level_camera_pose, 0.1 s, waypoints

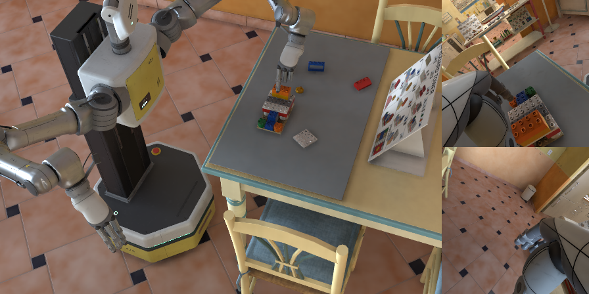R -407 1323 793, 0 100 0, 64 0 -77, 104, tips 9 -10 133, 25 112 135, 7 113 135, -11 113 131. L 126 1469 1493, -7 100 -1, 39 3 92, 69, tips 9 7 133, 17 -109 135, 7 -47 80, -11 -43 71. Base. Camera 1608, -6 78 63, 100 7 0
R398831448500600500564500423104t500500500i500500500m500500500r500500500 L532867623493600499539503592069t500500500i500500500m500500500r500500500 B500500500

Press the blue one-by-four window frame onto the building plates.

R398831448500600500565500424104 L538868631493600500558504581054t502489500i500509500m500500501
